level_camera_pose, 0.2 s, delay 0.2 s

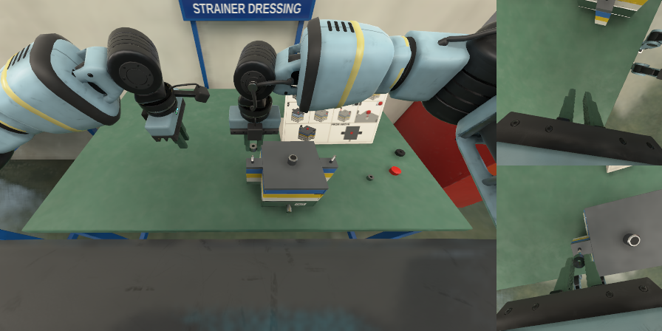R 14 345 313, 0 100 8, 100 0 1, 20. L -175 323 314, 1 99 15, 1 15 -99, 16. Base. Head 0 54. Camera 568, 0 81 58, 100 0 0
R504586328500600508600500501020 L456581328501599515501515401016 B500500500 E500500

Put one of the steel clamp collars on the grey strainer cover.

R503589328500600508600500501013
